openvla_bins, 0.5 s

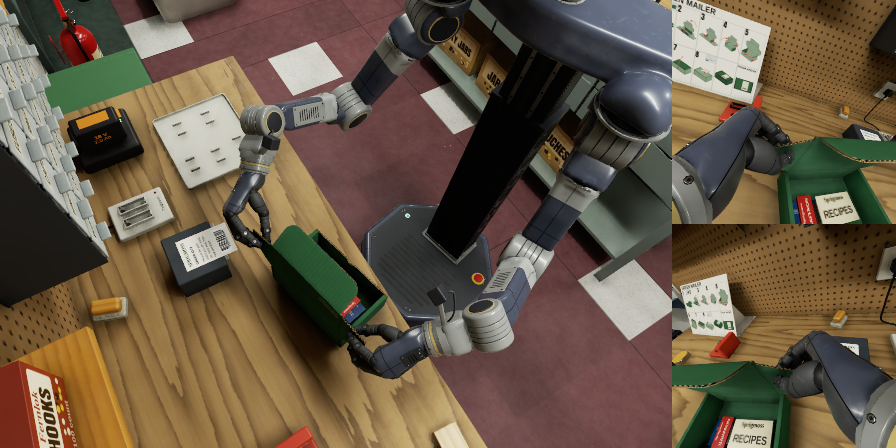R -151 33 946, 41 88 26, -84 47 -28, 1, tips 15 37 125, 21 52 125, 4 53 126, -12 55 122, -28 52 109. L 35 205 863, -67 -14 73, 58 -71 40, 1, tips 15 -37 124, 21 -51 126, 4 -53 125, -13 -55 122, -27 -50 109. Base. Camera 1899, 5 -47 -88

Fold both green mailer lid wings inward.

128 128 128 128 128 128 0 128 131 126 128 125 127 129 125 126 128 128 128 128 127 128 128 128 128 128 128 128 2 128 125 126 128 130 127 128 129 127 128 128 128 128 128 128 128 128 128
